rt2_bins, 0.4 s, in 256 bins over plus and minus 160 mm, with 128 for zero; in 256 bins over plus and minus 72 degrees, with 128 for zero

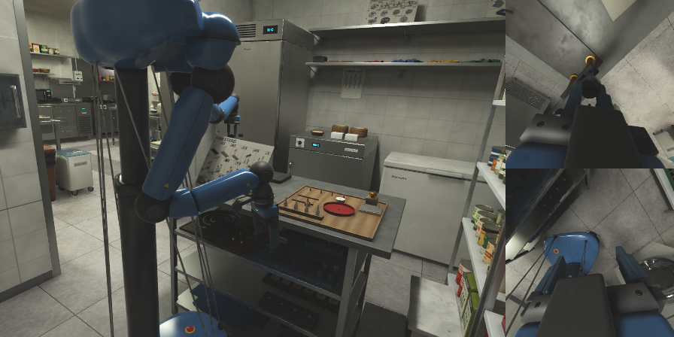R 269 -215 918, 15 0 -99, 8 -100 1, 94. L 462 738 1102, 1 1 -100, -92 39 0, 29. Base. Camera -126 -982 1383, 38 89 -26, 92 -38 5

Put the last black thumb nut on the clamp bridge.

0 128 128 128 128 128 128 0 128 128 128 128 128 127 136 128 128 128
